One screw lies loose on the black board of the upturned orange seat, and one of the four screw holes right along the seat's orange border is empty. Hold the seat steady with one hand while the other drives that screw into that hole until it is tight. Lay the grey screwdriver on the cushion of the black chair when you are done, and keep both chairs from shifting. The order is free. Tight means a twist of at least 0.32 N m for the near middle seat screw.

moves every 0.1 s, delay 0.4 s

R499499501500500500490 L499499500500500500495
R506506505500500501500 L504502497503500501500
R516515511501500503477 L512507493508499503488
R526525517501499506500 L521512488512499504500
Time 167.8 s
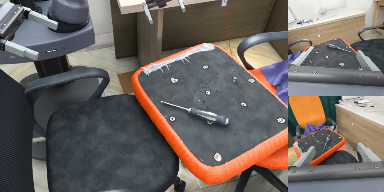C550 R438619394592534482482498402110e334556447 L517657474525517405406528481110e490572512

R534531521501499507465 L527516485516498505493
R537534523501499508500 L529517485517498506500
R537534524502499508481 L528517485518498506493
R537534524502499508500 L529517485518498506500
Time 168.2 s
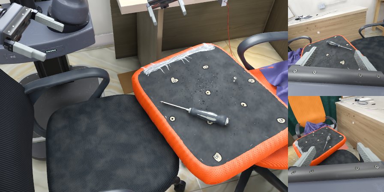C550 R442623397591537483482498402100e336556446 L520659472525525406405527482098e488571510

R537534524502499507486 L529516485518497505493
R536534523501499507500 L528516486518497505500
R537535524501499508486 L528516485518498506492
R536533523501500508500 L528516486517498506500
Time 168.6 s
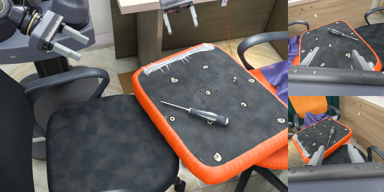C550 R458638406587548485484498401060e351559442 L533667466523549416403522486084e486568506

R536533523502499507486 L528515487517498506493
R536533523502499507500 L528515487517497506500
R536534523502499508489 L528515486518497505493
R536534523501499508500 L528515486518497505500
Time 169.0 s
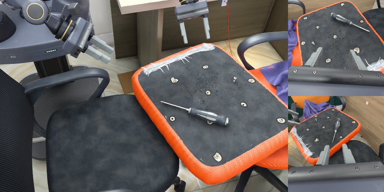C550 R474653416581558487486498401032e370565443 L545674459520571432402517489069e487569501

R535534521501499507494 L528514486517498505493
R532535519501499506500 L528514487517498506500
R527537514501500504500 L528515488518498506493
R522539508501500502500 L528515487518497506500
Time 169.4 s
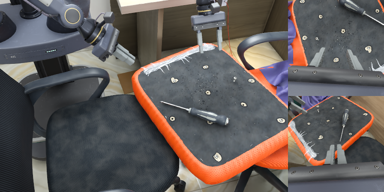C550 R490667426574567490487499401006e385576439 L558681454515587453401511489055e492574490

R517537503 L527513487517497506495
R513535500 L525511487516498505500
R510529500 L522510490514498504500
R506521500 L515506493509499502500
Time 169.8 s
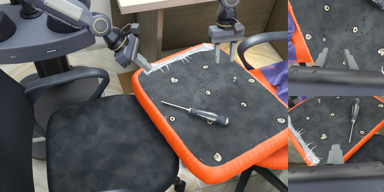C550 R503683433568573492488500401000e398592434 L570688448508597476401505489041e498587473

R502509500 L507502497504500501500
hold
hold
hold
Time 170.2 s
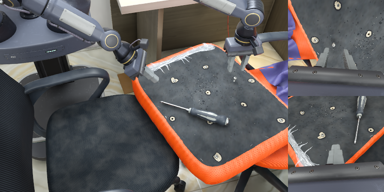C550 R508697433568573492488500401000e406605435 L580693443500600499401500486036e506608462

hold
hold
R498498501 L498497501
hold
R499498501
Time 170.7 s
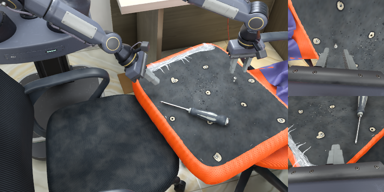C550 R509698433568573492488500401000e407607435 L581693443500600500401500486036e508614462

hold
hold
R499506501 L499507502500500500496
R499512502 L499515502500500500494
R499517502 L499520502
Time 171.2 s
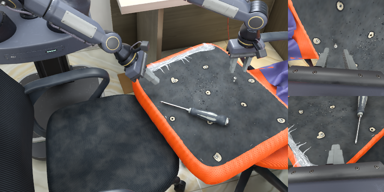C550 R509698433568573492488500401000e407607435 L581693443500600500401500486036e507614462

R499516501 L499519502
R499512501 L499517502
R499507501 L499513501
L499506500
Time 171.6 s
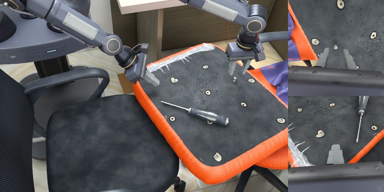C550 R509701433568573492488500401000e408608436 L581697443500600500401500486036e508615462

hold
hold
L499499501500500499494
hold
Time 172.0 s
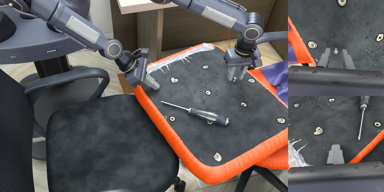C550 R509706433568573492488500401000e410611438 L581704443500600500401500486030e509620462

hold
hold
hold
L499498500500500500494
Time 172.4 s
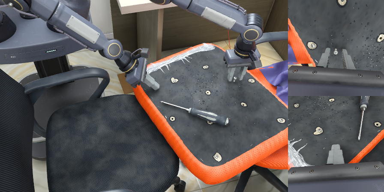C550 R509706433568573492488500401000e410611438 L581704443500600500401500486030e509620461

hold
L499499501500500500494
hold
L499499501500500500496
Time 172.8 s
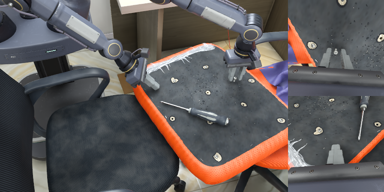C550 R509706433568573492488500401000e410611438 L581704443500600500401500486018e509620461

hold
L499499500499500500496
hold
hold
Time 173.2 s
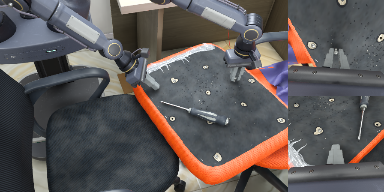C550 R509706433568573492488500401000e410611438 L581704443500600500401500486012e509620461

L499487501
L498475500
L493465497
L486466492
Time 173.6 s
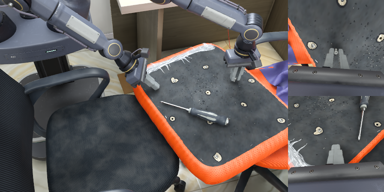C550 R509706433568573492488500401000e410611438 L581704443500600500401500486011e509620462

L473476482
L461488473
L456496469
L455498469
